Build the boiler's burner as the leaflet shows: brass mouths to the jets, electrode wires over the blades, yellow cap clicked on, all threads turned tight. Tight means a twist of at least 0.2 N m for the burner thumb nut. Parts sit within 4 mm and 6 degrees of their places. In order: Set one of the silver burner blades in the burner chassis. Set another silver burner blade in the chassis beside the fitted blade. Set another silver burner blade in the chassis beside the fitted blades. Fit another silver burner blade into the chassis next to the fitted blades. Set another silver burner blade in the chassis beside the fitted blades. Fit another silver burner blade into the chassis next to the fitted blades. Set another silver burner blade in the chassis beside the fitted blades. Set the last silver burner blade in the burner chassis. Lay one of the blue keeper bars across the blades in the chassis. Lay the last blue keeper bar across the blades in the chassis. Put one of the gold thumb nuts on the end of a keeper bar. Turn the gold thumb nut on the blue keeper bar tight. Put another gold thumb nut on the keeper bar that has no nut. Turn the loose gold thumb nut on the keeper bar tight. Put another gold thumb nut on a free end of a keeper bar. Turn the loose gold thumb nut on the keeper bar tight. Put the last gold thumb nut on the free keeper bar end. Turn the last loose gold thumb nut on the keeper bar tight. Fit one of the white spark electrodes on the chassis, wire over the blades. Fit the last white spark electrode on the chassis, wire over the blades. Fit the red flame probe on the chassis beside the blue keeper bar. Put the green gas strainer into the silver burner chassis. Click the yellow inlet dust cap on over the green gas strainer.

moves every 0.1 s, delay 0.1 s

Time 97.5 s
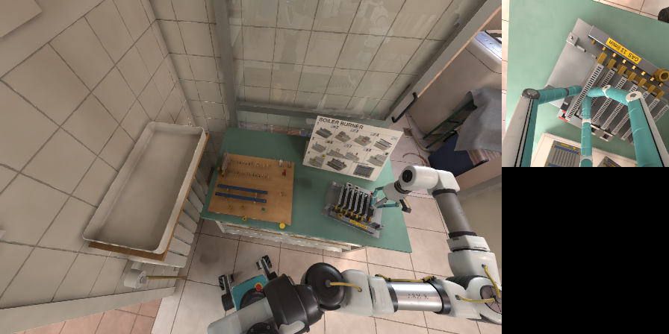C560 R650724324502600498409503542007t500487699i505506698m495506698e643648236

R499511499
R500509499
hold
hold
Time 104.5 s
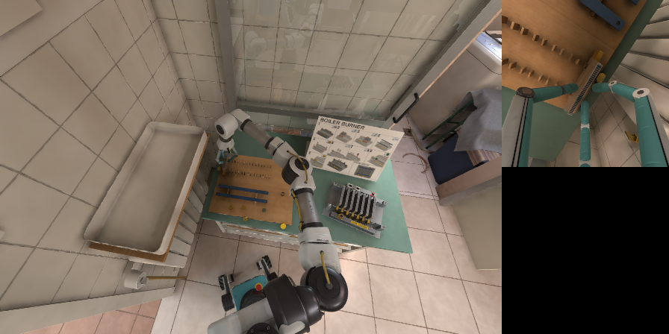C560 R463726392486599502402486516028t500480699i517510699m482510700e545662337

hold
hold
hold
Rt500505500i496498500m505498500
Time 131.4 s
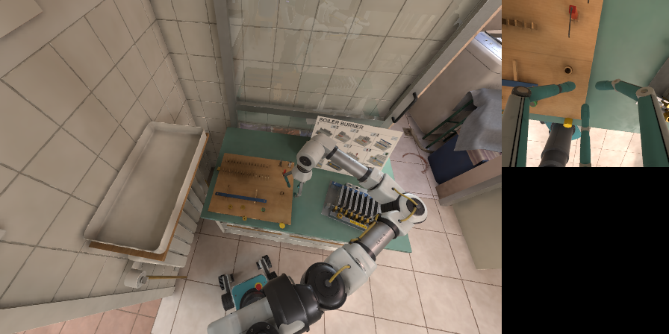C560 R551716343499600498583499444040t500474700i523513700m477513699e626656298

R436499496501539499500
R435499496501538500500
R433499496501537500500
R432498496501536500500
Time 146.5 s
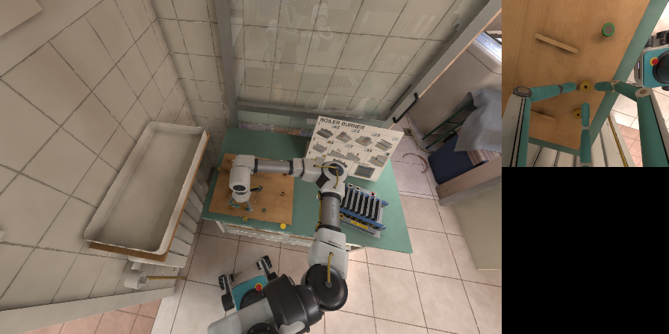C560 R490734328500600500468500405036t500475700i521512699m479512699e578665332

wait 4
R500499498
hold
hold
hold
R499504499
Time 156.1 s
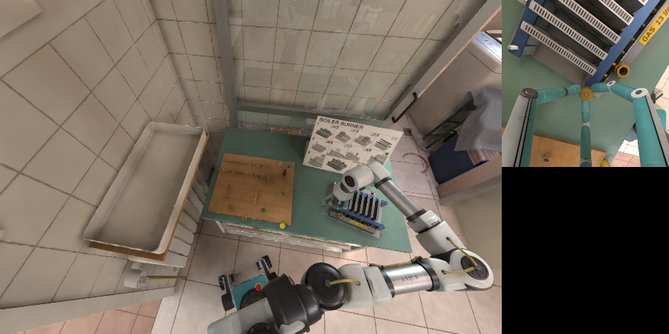C560 R600731330500600500455500410019t500486699i516508699m487508699e643650252

R500499498500560500500
R500499498500542500500
R500500498500522500500
Ri480492493m520487491
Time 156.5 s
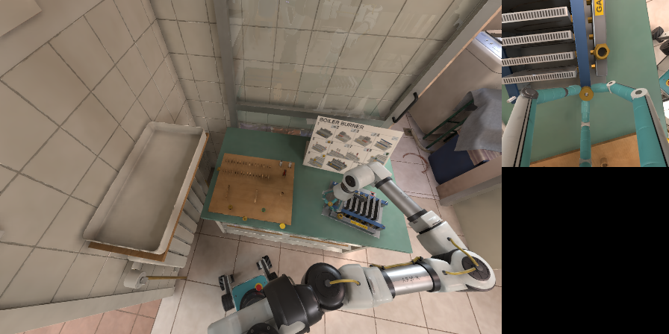C560 R600731329500600500411500454019t500486699i515508699m487508699e643650252

hold
hold
Rt500511496i485493495m516490494
Rt500504499i495497499m506497499
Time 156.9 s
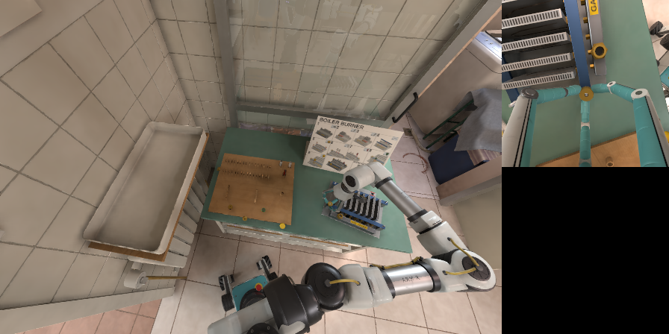C560 R600731329500600500410500457020t500485699i515509699m486508699e643649252

Rt500499500i501500500m500501500
Rt500499500m499501500
Rt500498500i502501500m499501500
R499499499t500498500i502501500m499501500
Rt500497500i502502500m498501500
Rt500498500i501501500
Rt500497500
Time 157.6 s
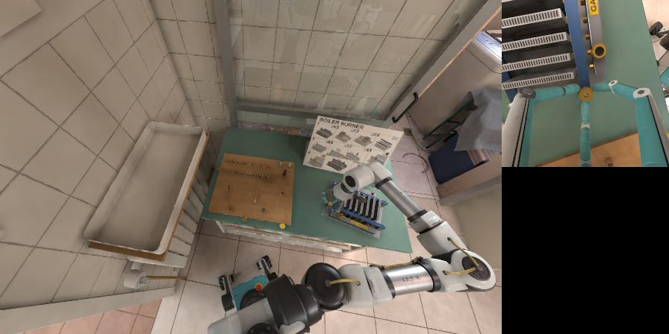C560 R600731329500600500410500456028t500481699i518511699m483510699e643649252

hold
R499498499m499501500
R499495499t500499500
R499491499
R499487499i501500500e500503500
R500486499
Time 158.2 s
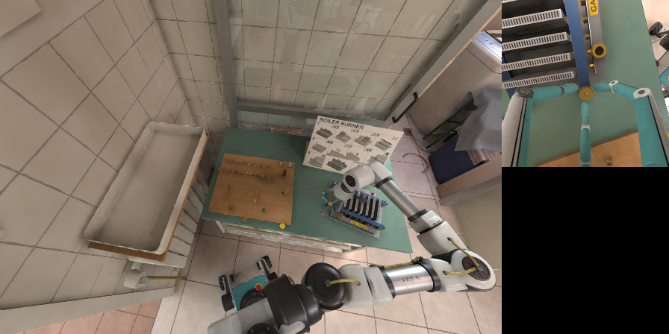C560 R600730329500600500410500456030t500478699i518511699m482511699e643649251

hold
hold
hold
R499498499
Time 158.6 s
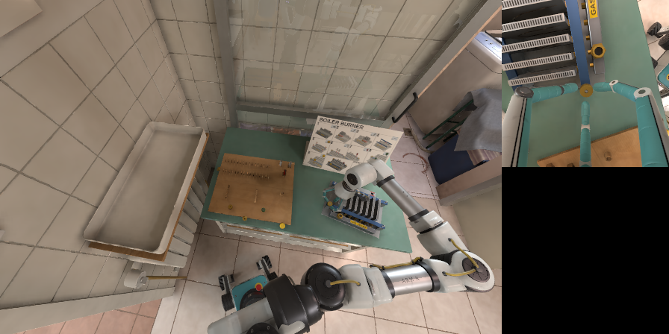C560 R600727329500600500410500456031t500478699i519511699m481511699e643650251

hold
R499498499500498500500t500502500i498499500m502499500
R498498498500486500500t500507500i493496500m507496500
R498498497500470500500t500511500i490494500m509494500
R498498497500451500500t500502499i497498499m503498499e500502499
R499498498500438500500t500507498i490495497m510494497
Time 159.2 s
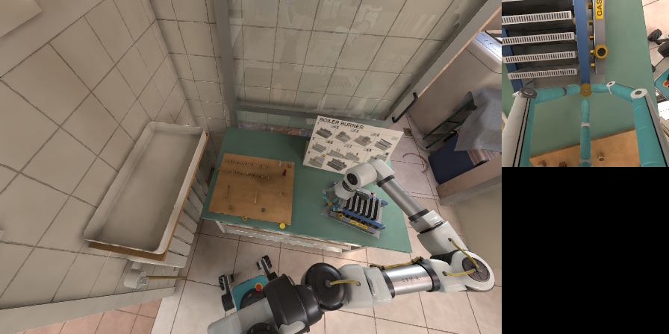C560 R600727329500600500417500444017t500485699i513508699m487508699e643650251

R499498499500431500500t500502501i498499501m502499501
R499498499500428500500t500505500i494497499m506497499e500500500
R499498499500427500500t500498502i503501502m498501502
R500499499500426500500t500500501i501501501e501503498
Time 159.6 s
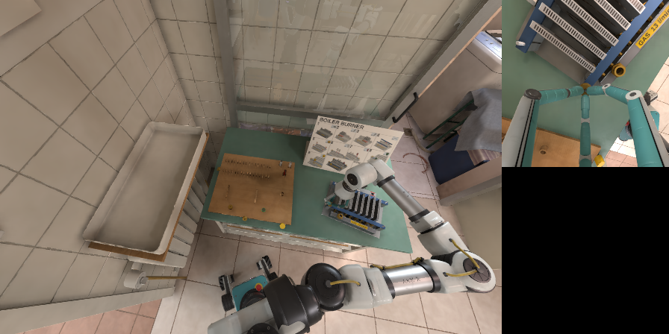C560 R600727329500600500480500402006t500490699i507505699m493504699e644650251

R500499499500426500500i502501501
R499499499500427500500t500501500
R499499499500427500500e500501500
R499499499500427500500
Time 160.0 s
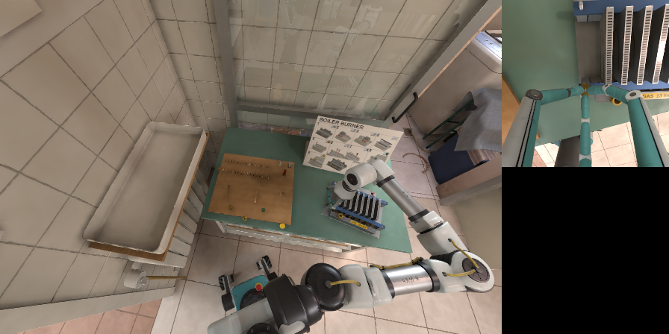C560 R600727329500600500562500422007t500490700i509505699m492505700e643650251

R499499499500427501500e500503500
R500498498500427500500
R499498498500426500500e500502500
R499499499500426500500
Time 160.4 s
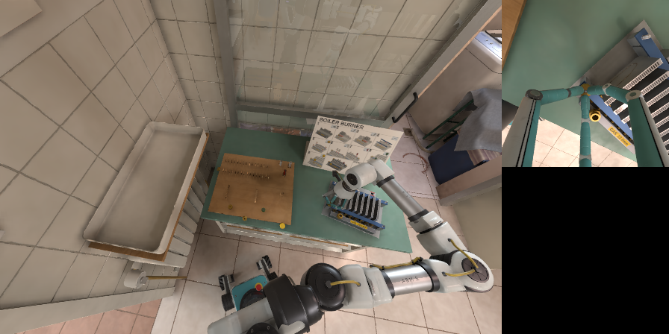C560 R600727329500600500600500497007t500490700i509505699m492505700e643651251

R499499499500426500500e500502500
R500499499500427500500
R500498499500427500500e500502500
R500499499500429500500
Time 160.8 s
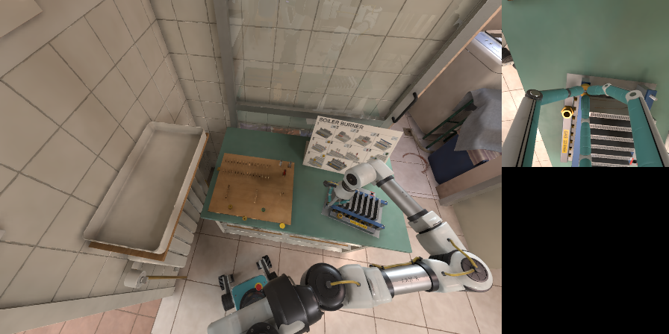C560 R599727329500600500566500575007t500490700i509505699m492505700e643651251

R499499499500436500500
R499500499500448500500e500501500
R499502498500467500500
R499505499500486500500
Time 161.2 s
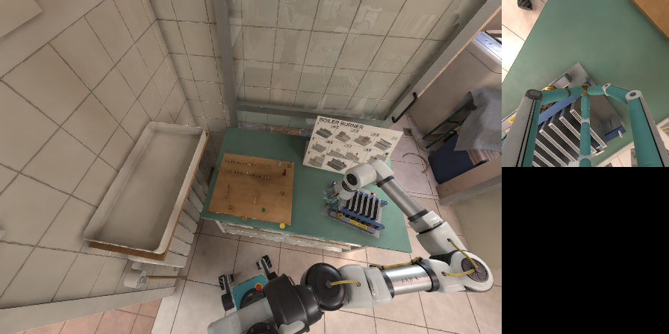C560 R600727329500600500495500600007t500490700i509505699m492505700e643651251

R500505499500510500500
R500503499500529500500
R499503499500549500500m499500500e500501500
R499503499500563500500t500499500
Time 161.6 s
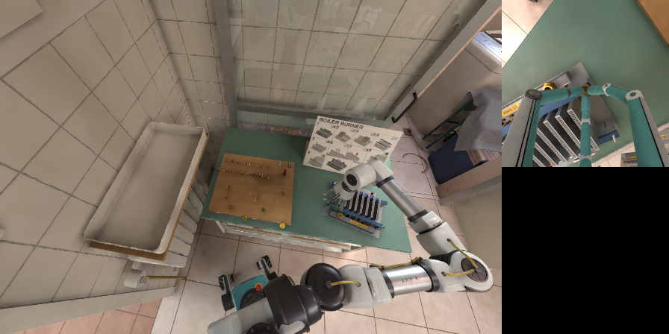C560 R600728330500600500495500600007t500490699i509505699m492505699e644651252

R499503499500571500500m498500500
R499502499500574500500e500501500
R499502499500575500500i501500501m498500501
R499502499500575500500
